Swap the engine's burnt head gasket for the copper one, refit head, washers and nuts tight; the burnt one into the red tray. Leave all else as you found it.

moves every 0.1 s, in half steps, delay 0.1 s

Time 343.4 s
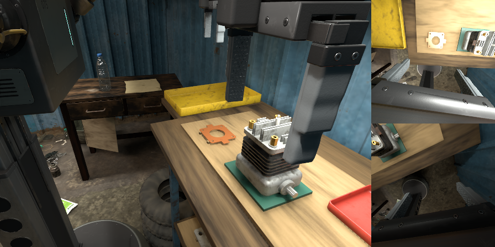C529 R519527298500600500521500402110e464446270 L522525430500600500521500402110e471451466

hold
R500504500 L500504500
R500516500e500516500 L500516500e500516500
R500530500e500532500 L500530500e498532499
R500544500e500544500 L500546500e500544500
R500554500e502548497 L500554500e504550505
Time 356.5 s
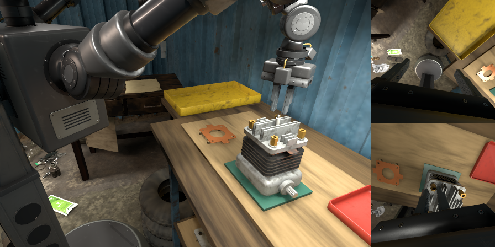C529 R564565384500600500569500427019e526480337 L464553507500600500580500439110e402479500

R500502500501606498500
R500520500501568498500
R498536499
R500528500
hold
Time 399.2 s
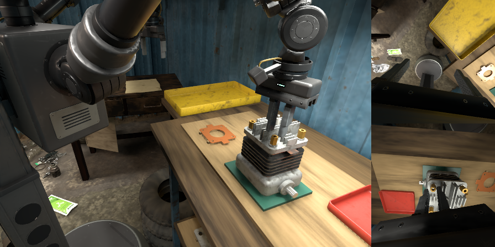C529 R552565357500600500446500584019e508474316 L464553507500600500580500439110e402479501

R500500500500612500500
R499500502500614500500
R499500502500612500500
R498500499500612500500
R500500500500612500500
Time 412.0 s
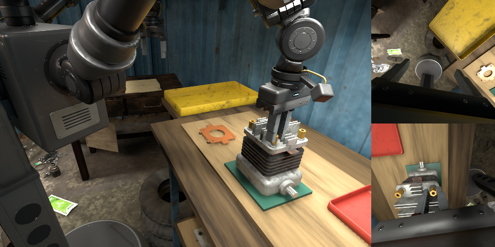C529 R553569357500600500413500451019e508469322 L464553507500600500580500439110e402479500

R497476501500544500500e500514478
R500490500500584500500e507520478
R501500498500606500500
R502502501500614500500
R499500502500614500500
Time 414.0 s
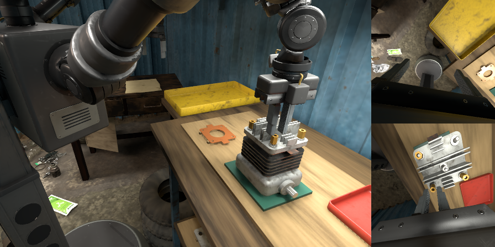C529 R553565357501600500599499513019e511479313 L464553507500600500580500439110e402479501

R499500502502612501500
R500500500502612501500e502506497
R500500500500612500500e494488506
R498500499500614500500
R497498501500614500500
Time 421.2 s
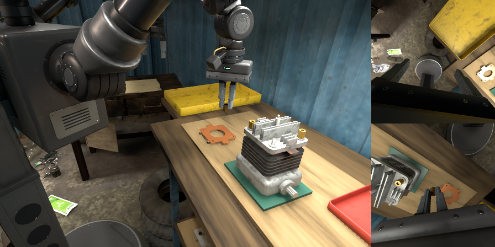C529 R529567394501600499412501548013e517469339 L464553507500600500580500439110e402479500

R487598520503604499500
R496604507503602499500
R500608500502602501500
R501604498502600501500
R500592500501586498500
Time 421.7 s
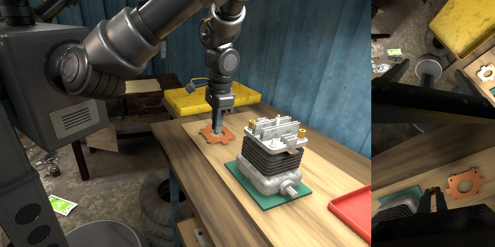C529 R526592399500600500484500599013e530480354 L464553507500600500579500439110e401479501

R498576499501566498500
R498554499500540500500
R500534500500516500510
R500516500500504500500
hold
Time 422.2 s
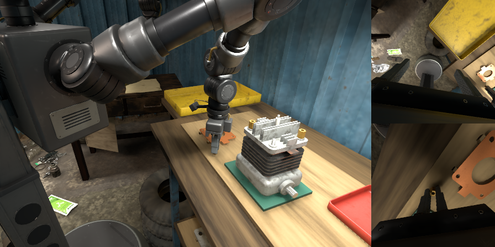C529 R526609399500600500533500594019e538492362 L464553507500600500580500439110e401479501

hold
hold
hold
R500478500500504500500
R500456500500512500500
R497426501500534500500
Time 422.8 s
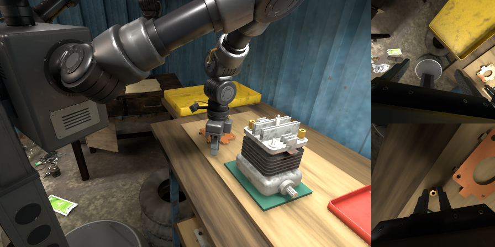C529 R526609399500600500535500594023e538491361 L464553507500600500580500439110e402479501

R497406501500556500500
R500396500500570500500
R501394498500576500500
R508396495500582500500e453452447
R521400490497586501500e463470443
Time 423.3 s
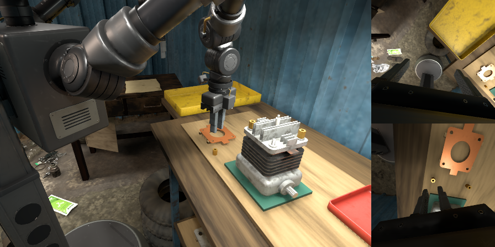C529 R526585399500600501575499567023e527476351 L464553507500600500580500439110e402479500

R543414480499594502500
R566430471500598500500
R583456463500594500500
R592480459499584502500
R597494455499578502500
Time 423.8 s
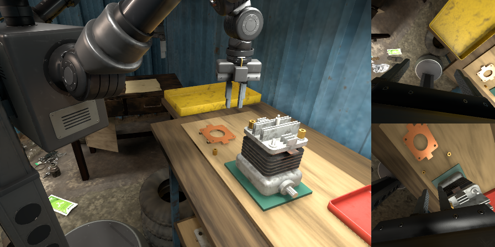C529 R538565393500600501600500491023e519472337 L464553507500600500580500439110e402479501

R598498451498576499500
R592500445498576499500
R584502435498574499500
R573502426498572499500e504512483
R565500420499568497500e500510478
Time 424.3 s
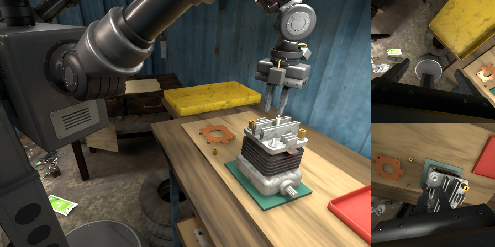C529 R561564380499600500571501430023e522477333 L464553507500600500580500439110e401479501

R547500430499554497500
R527500446498536499500
R514500471498520499500
R505500489
R500500500
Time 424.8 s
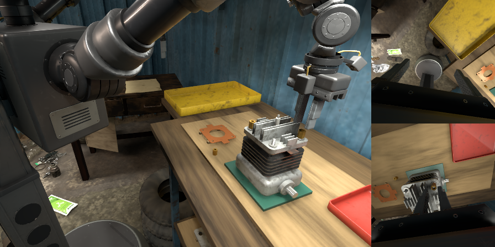C529 R572564364500600500537501407023e522480328 L464553507500600500579500439110e402479501

hold
hold
R500510500
R500522500
R500528500
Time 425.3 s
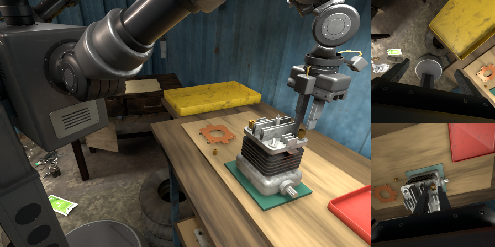C529 R572565364500600500536500407023e522480328 L464553507500600500580500439110e402479501

R502530501500500500477
R502532501
hold
L499500502
hold
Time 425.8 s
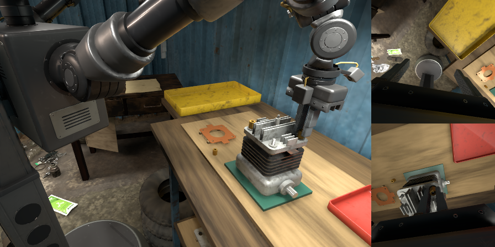C529 R572570364500600500536500407014e524483327 L464553507500600500579500439110e402479501

hold
hold
R500500500498454499500
R500500500498410499500
R500500500500388500500
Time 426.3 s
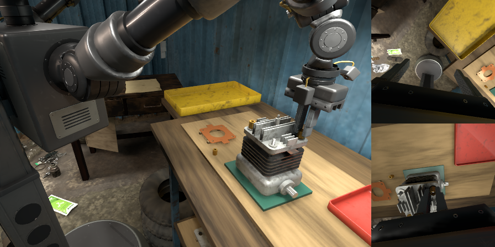C529 R572570364500600500555500416013e524483328 L464553507500600500580500439110e401479501

R500500500500388500500
R500500500500386500500e489474521
R499500502500386500500
R499500502498386499500
R499500502498386499500
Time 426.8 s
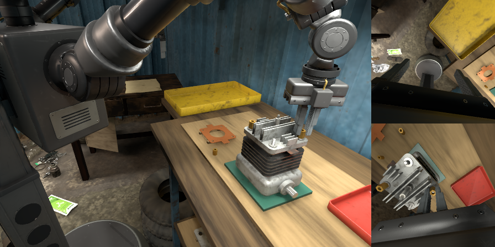C529 R572570364500600500600500501013e522477332 L464553507500600500580500439110e401479501

R499500502500386500500
R499500502500386500500
R499500502500386500500
R500500500500386500500
R500500500500388500500e496490514
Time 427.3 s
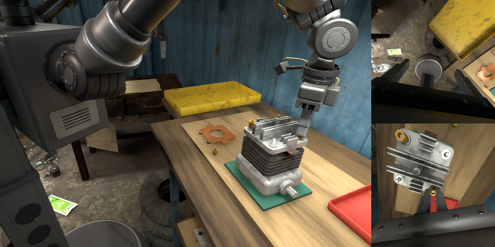C529 R572570364500600500552500586013e519472337 L464553507500600500580500439110e401479501

R500500500498388499500e500498504
R499500502498386499500e499498502
R499500502500386500500e502502497
R499500502500388500500 L500500500
R500500500500386500500e500502500
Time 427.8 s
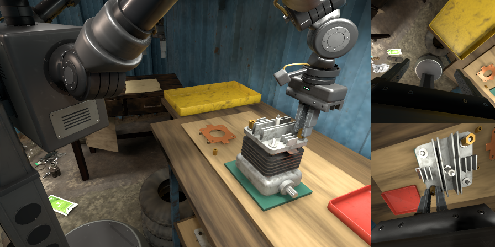C529 R572570364500600500456500590013e519470339 L464553507500600500580500439110e401479501

R500500500500386500500e501502498
R500500500500388500500e500504496
R500500500500386500500e501498503
R500500500500386500500e500500500
R500500500500388500500e501502498
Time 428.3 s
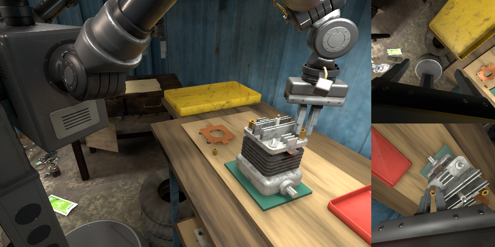C529 R572570364500600500400500509013e519470339 L464553507500600500580500439110e402479501

R500500500500394500510e501502498
R500500500500432500506
R500500500500472500500
hold
R499496502
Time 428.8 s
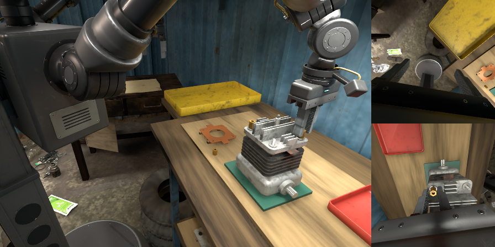C529 R572570364500600500413500450019e519470339 L464553507500600500580500439110e402479501

R500480500
R500466500500508500500e489494491
R498472499500546500500e499508476
R497488501500586500500e508520472
R500498500500608500500e512522477
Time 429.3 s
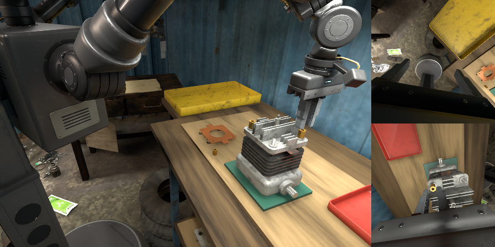C529 R572565364500600500405500470019e518470337 L464553507500600500580500439110e402479501

R501502498500614500500
R500500500500614500500
R499498502500614500500
R499500502500612500500
R500500500500612500500
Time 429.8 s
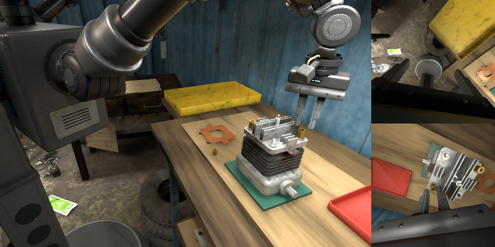C529 R572565364500600500423500564019e520475331 L464553507500600500580500439110e402479501

R500500500500612500500e507514493
R500500500500614500500
R498500499500612500500
R498498499500612500500e507514493
R500500500500612500500e504506498
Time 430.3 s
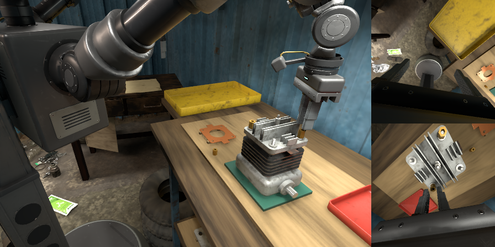C529 R572565364500600500513500599019e522480328 L464553507500600500580500439110e402479501

R500500500500614500500e500498504
R499500502500614500500e499498502
R497500501500612500500e498496503
R500500500500610500500
R500500500500612500500e499498502
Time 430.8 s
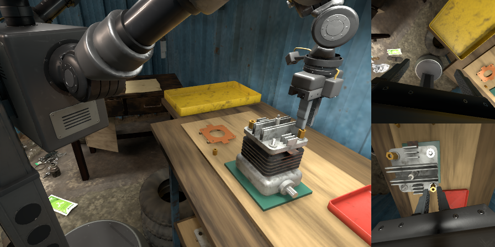C529 R572565364500600500591500542019e523480328 L464553507500600500580500439110e402479501

R500500500500614500500
R498498499500612500500e500498500
R500498500502614501500e498500499
R500498500500614500500e496494502
R500500500500614500500e500500500
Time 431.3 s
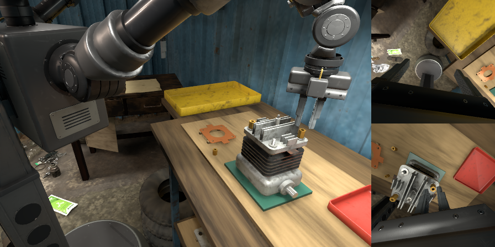C529 R572565364500600500584500446019e523481328 L464553507500600500580500439110e402479501

R499500502500612500500e502504497
R500500500500612500500e499500497
R498504499500606500500
R498518499500568500500
R499534502
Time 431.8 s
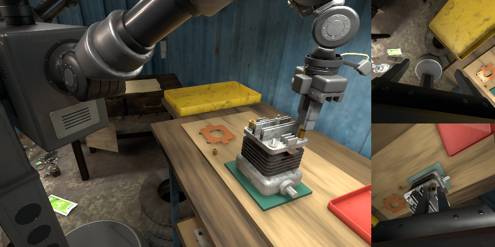C529 R572566364500600500504500400019e523481328 L464553507500600500580500439110e402479501

R500530500
hold
hold
R499498502501500498481
hold
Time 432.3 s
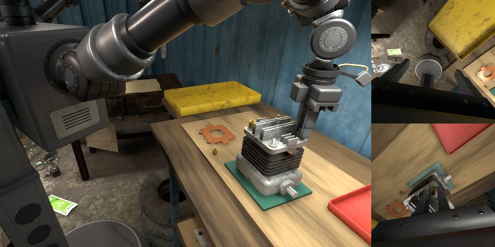C529 R572570364500600500499500400019e525485326 L464553507500600500580500439110e402479501

hold
hold
hold
hold
R500500500500456500500e494484510
R500500500500410500500
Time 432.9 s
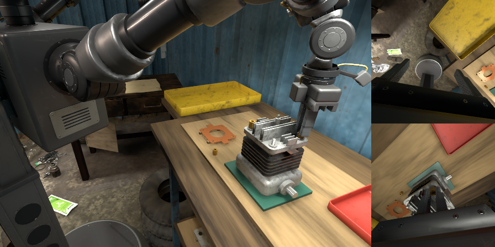C529 R572570364500600500502500400013e525485326 L464553507500600500580500439110e402479501

R500500500500390500500
R500500500498388499500
R500500500498388499500
R500500500498388499500
R500500500498386499500
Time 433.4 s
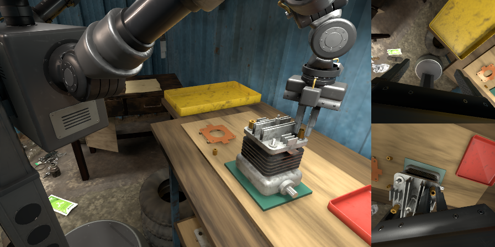C529 R572570364500600500584500446013e523479330 L464553507500600500580500439110e402479501

R500500500498388499500e489474524
R500500500500388500500
R500500500498388499500
R500500500498386499500
R499500502498386499500
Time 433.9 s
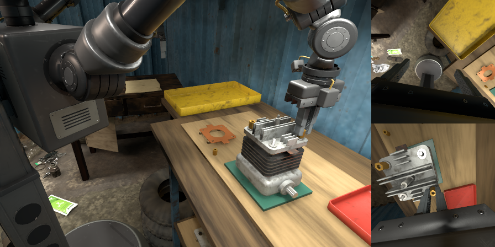C529 R572570364500600500591500542013e520474335 L464553507500600500580500439110e402479501

R499500502500388500500
R499500502500386500500e496490514
R500500500500388500500e501498503
R500500500500388500500e500500500
R500500500498388499500e500500500
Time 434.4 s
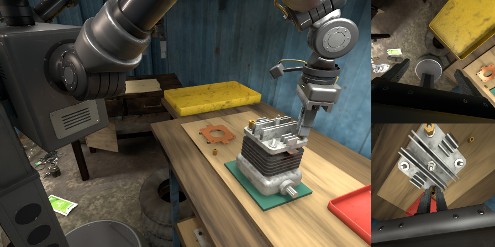C529 R572570364500600500513500599013e519470339 L464553507500600500580500439110e402479501

R500500500498388499500e499500502
R500500500500386500500e502502497
R500500500500388500500
R500498500500388500500e500500500
R500500500500388500500e499502497
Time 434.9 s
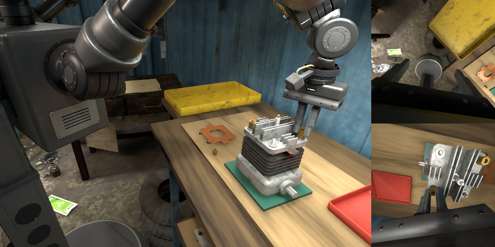C529 R572570364500600500423500564013e519470339 L464553507500600500580500439110e402479501

R500498500500388500500e500504496
R500498500500388500500e501498503
R500500500500386500500e500500500
R500500500500394500510
R500500500500434500506
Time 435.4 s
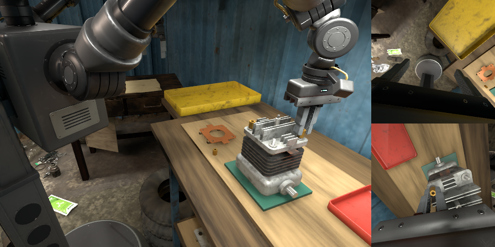C529 R572570364500600500405500470013e519470339 L464553507500600500580500439110e402479501

R500500500500474500500
hold
R500496500
R499480502e495498490
R499466502500508500500e492498483
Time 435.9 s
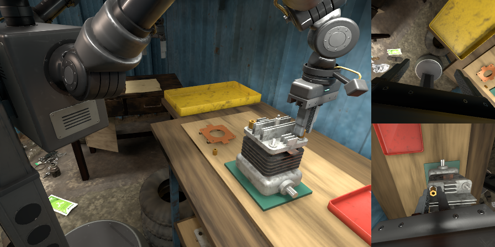C529 R572569364500600500413500451019e518469340 L464553507500600500580500439110e402479501

R498474499500544500500e498506480
R498490499500586500500e506514480
R500500500500608500500e508520479
R500500500500612500500
R500500500500612500500
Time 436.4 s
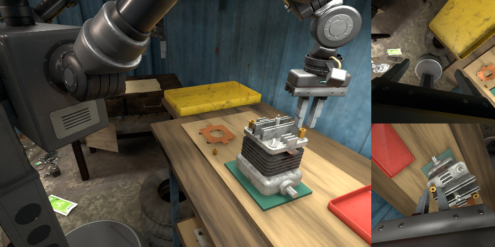C529 R572565364500600500400500509019e518471335 L464553507500600500580500439110e402479501

R500498500500614500500
R500500500500612500500
R500500500500612500500
R499500502500612500500
R497500501500614500500e508514491
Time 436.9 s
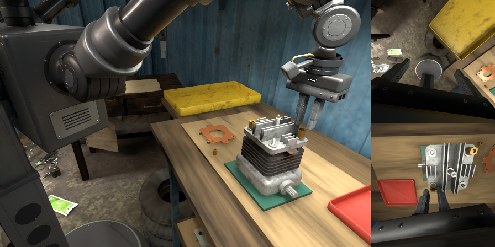C529 R572565364500600500454500589019e521477330 L464553507500600500580500439110e402479500

R498500499500614500500
R500500500500612500500
R500500500500612500500e508512495
R500500500500614500500e502500501
R500498500500612500500e499498502
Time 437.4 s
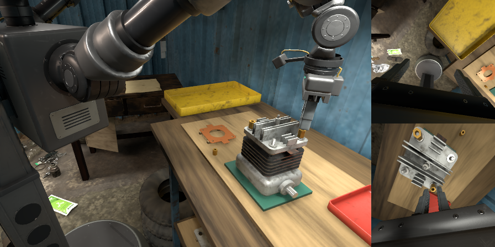C529 R572565364500600500551500586019e523481328 L464553507500600500580500439110e402479501

R499498502500614500500e498496503
R499500502500614500500e499498502
R498500499500612500500
R500500500502610501500e500500500
R500500500502612501500
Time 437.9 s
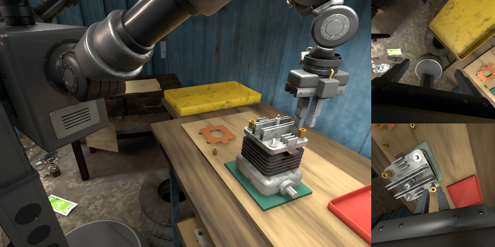C529 R572565364500600500600500503019e523481328 L464553507500600500580500439110e402479501

R500498500500614500500e498496503
R498500499500614500500
R498498499500614500500e498494503
R500500500500612500500
R500500500500612500500e504504498
